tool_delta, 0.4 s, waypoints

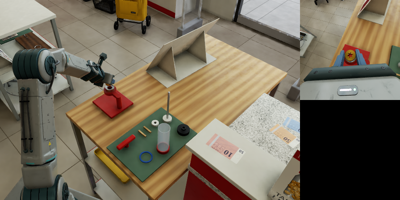R -201 885 1015, 24 76 60, 93 0 -37, 34. Camera 1044, 0 71 71, 100 0 0

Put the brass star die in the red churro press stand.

R496500505500500500466
